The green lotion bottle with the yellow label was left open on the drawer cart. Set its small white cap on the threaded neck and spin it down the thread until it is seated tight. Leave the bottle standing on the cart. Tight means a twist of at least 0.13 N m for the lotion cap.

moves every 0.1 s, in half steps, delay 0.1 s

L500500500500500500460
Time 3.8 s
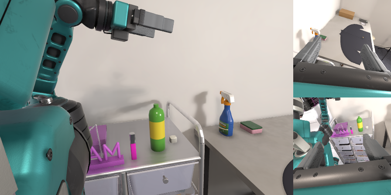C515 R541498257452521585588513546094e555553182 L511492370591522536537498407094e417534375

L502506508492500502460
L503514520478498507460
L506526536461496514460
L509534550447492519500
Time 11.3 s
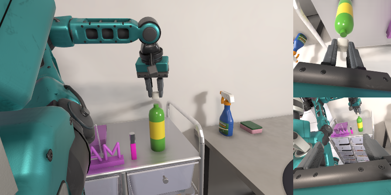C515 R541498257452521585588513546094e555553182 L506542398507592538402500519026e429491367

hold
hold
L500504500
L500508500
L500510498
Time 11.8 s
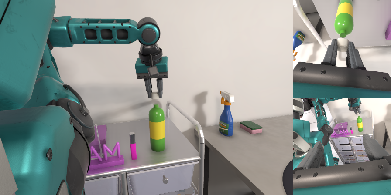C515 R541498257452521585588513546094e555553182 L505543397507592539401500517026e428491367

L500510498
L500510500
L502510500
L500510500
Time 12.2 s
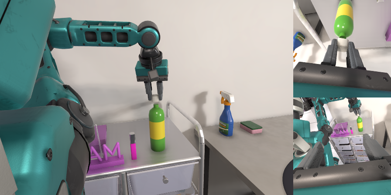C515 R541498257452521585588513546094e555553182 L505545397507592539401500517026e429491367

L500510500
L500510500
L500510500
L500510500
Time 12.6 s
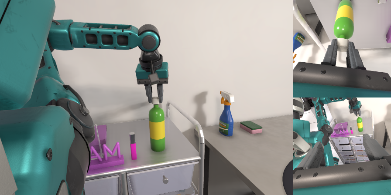C515 R541498257452521585588513546094e555553182 L505547397507592539401500517026e429492368

L500510500
L500510500
L500510500
L500508500
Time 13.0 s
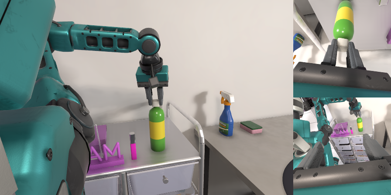C515 R541498257452521585588513546094e555553182 L505550397507592539401500517026e429492368

hold
hold
L500502500500500500520
hold
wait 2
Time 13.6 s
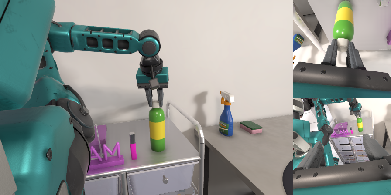C515 R541498257452521585588513546094e555553182 L505550397507592539401500517027e429492368

hold
hold
hold
hold
L500498500494480494500
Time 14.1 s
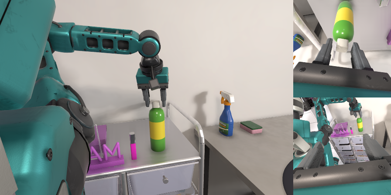C515 R541498257452521585588513546094e555553182 L505550397507592539401500517046e429492368

L500498500487458487500
L500500500481442481500
L498502500477430479500
L498504500477424483500
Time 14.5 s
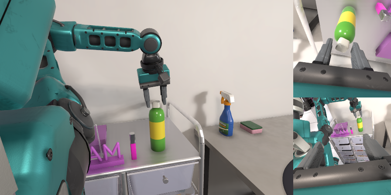C515 R541498257452521585588513546094e555553182 L505550397505595530402511482046e430492369

L500502500477424485500
L502500500477422487500
L500502498477422489500e518484497
L500502498480422493500
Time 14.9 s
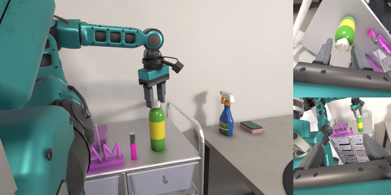C515 R541498257452521585588513546094e555553182 L505551397502599515432512428046e433491369

L498500500480424497500
L500500500484438499500
L500500500490454501500
L500500500494476500500
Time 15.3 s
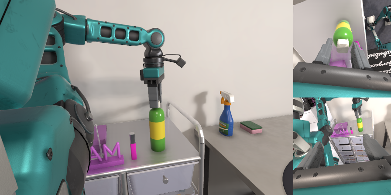C515 R541498257452521585588513546094e555553182 L505551397500600502477502403046e437487369

hold
L500500500500500500500
hold
L500500500502500500460
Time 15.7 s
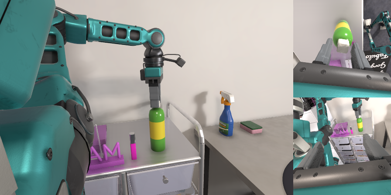C515 R541498257452521585588513546094e555553182 L505551397500600500484500401046e438487369

L500500500500500500460
L500500500500500500460
L500500500500500500460
L500500500500500500465
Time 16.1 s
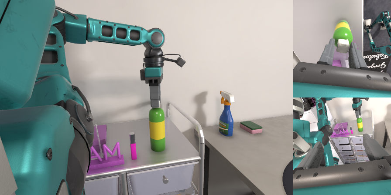C515 R541498257452521585588513546094e555553182 L505551397500600500484500401031e438487369

hold
hold
hold
L500504500500512500500
L500508500500534500500
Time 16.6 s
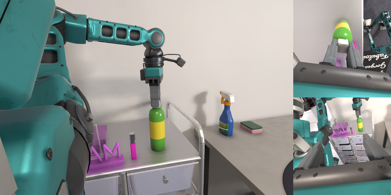C515 R541498257452521585588513546094e555553182 L505551397500600500484500401025e438487369

L500514500500558500500
L500520500500576500500
L500526502498588502500
L500530502498592502500
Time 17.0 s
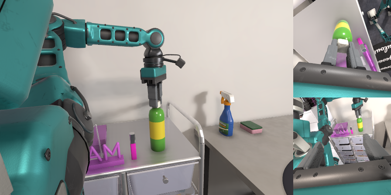C515 R541498257452521585588513546094e555553182 L505551397500600501447501415025e436491371

L500534502498592502500
L500536502498592502500
L502536502498592502500
L502536504500592502500
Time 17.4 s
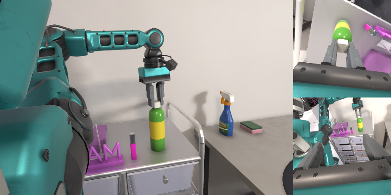C515 R541498256452521585588513546094e555553182 L505551397501600501405501468025e435499376

L502536504500592502500
L502536504500592502500
L502536504500594502500
L502536504500592504500
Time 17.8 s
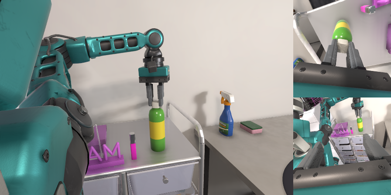C515 R541498256452521585588513546094e555553182 L505551397501600500406501535025e434505379

L500536504500592504500
L500534504500592502500
L500534504500592502500
L500534506500594504500
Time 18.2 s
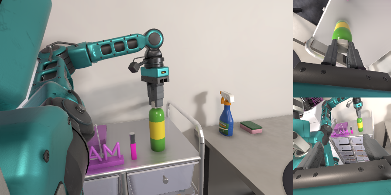C515 R541498256452521585588513546094e555553182 L506551397501600500450501587025e434510381

L500532506500592504500
L500532506500592502500
L500532506502592502500
L500532506502592502500
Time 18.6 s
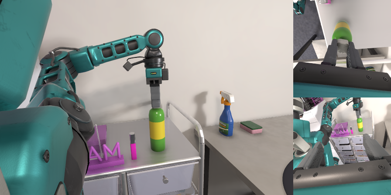C515 R541498256452521585588513546094e555553182 L506551397501600500517500598025e435514382

L500532506500592502500
L500532506500592502500
L500530506500592502500
L500530506502592502500
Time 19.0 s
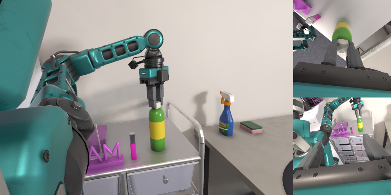C515 R541498256452521585588513546094e555553182 L505551397501600500576499565025e435516383

L500532506502592502500
L502532506500594502500
L502532506500592502500
L502532506502588502500
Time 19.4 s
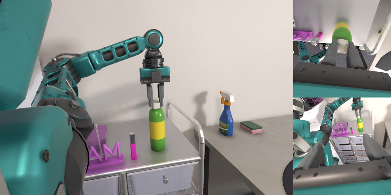C515 R541498256452521585588513546094e555553182 L505551397501600499600499501025e436518384

L502532506502582502500
L502532506500572502500
L502534506500562502500
L502534504500554502500
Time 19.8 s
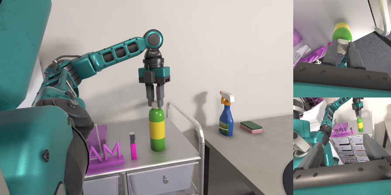C515 R541498256452521585588513546094e555553182 L505552397501600500584499445025e436520384

L502534504500544504500
L502534504500532504500
L504534504500522502500
hold
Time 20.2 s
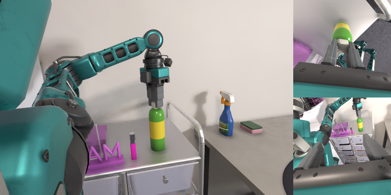C515 R541498256452521585588513546094e555553182 L505552397501600500563500422025e436520384

hold
L502522502500506502519
L500512500e500492498
L500506500e498486496
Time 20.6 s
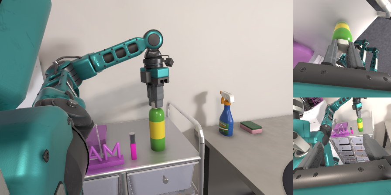C515 R541498257452521585588513546094e555553182 L505552397501600500559500419025e436520384

L498488498500500500500e498486496
L500490498
hold
hold
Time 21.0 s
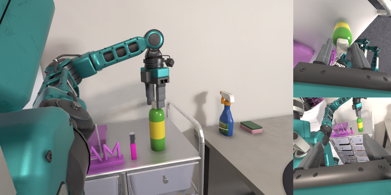C515 R541498257452521585588513546094e555553182 L505551397500600500558500419044e436519384

hold
L500472500500500500516e502486498
L500440496502498498500e506466494
L499422478510490493500e491440478
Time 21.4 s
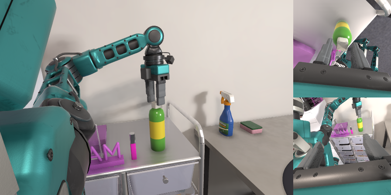C515 R541498257452521585588513546094e555553182 L505547397500600500558500419047e437517384

L502420456517478487500e470414456
L504440432521468479500e453420442
L504464420525462473500e447450447
L502480424522464471500e454474458
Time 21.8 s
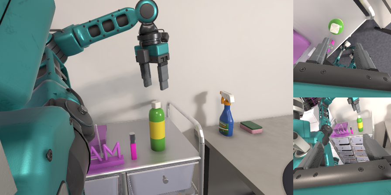C515 R541498257452521585588513546094e555553182 L506532385511598515573503431060e431501375

L501486436517468473500
L502488454511476481500e481496485
L500492470507486488500e492502494
L501498486502494494500
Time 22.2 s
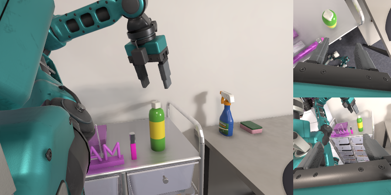C515 R541498257452521585588513546094e555553182 L506529373522593531586497448060e424497368

L500500496500498498500
hold
hold
hold
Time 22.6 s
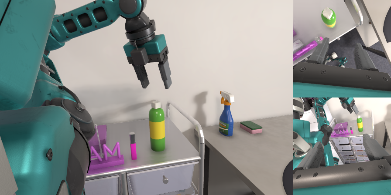C515 R541498257452521585588513546094e555553182 L506529372523592532586495450060e423497368

hold
hold
hold
hold
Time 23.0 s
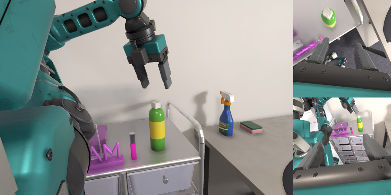C515 R541498257452521585588513546094e555553182 L506529372523592532586495450060e423497368

hold
hold
hold
hold
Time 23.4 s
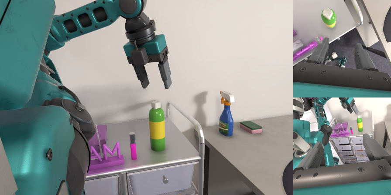C515 R541498257452521585588513546094e555553182 L506529372523592532586495450060e423497368

done
